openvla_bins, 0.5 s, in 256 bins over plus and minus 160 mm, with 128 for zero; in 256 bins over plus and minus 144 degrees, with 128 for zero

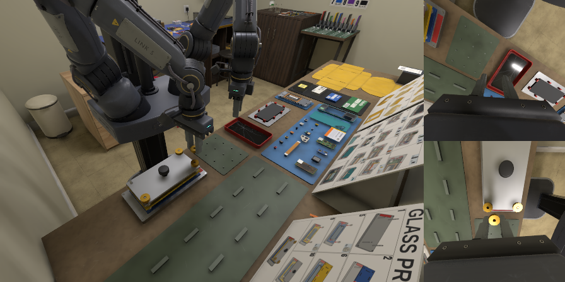R -53 19 615, -1 76 65, -78 -42 47, 23. L 92 -110 729, -1 76 66, 33 -62 72, 35. Base. Camera 533, 1 -76 -65

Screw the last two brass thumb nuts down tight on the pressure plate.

27 163 89 128 108 110 33 62 199 73 129 94 98 81 128 128 128
